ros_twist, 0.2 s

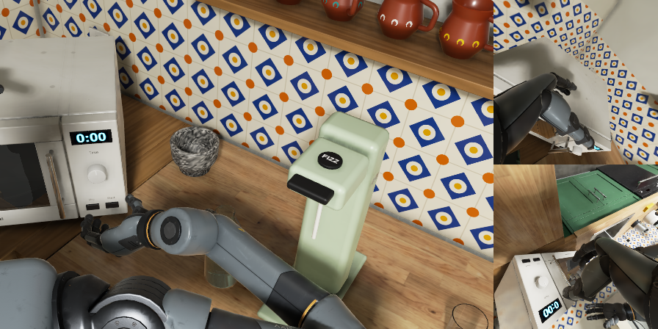R 418 -190 1125, 96 23 -15, -28 77 -58, 56, tips 17 10 124, 27 83 125, 6 83 125, -16 83 121. L 615 22 1305, 32 -86 -40, -86 -44 26, 96, tips 17 13 122, 29 -106 124, 6 -107 125, -18 -107 121. Camera -291 -247 1831, 74 -20 -64, -20 -98 6

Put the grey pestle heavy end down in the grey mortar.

right_twist: {linear: {x: 0.054, y: -0.063, z: -0.076}, angular: {x: 1.03, y: 0.05, z: -0.77}}
right_gripper: {position: 0.056}
right_thumb: {thumb_x: 0.000, thumb_y: 0.000, thumb_z: 0.000}
right_index: {index_x: 0.000, index_y: 0.000, index_z: 0.000}
right_middle: {middle_x: 0.000, middle_y: 0.000, middle_z: 0.000}
right_ring: {ring_x: 0.000, ring_y: 0.000, ring_z: 0.000}
left_twist: {linear: {x: 0.000, y: 0.000, z: 0.000}, angular: {x: 0.00, y: 0.00, z: 0.00}}
left_gripper: {position: 0.096}
left_thumb: {thumb_x: 0.000, thumb_y: 0.000, thumb_z: 0.000}
left_index: {index_x: 0.000, index_y: 0.000, index_z: 0.000}
left_middle: {middle_x: 0.000, middle_y: 0.000, middle_z: 0.000}
left_ring: {ring_x: 0.000, ring_y: 0.000, ring_z: 0.000}
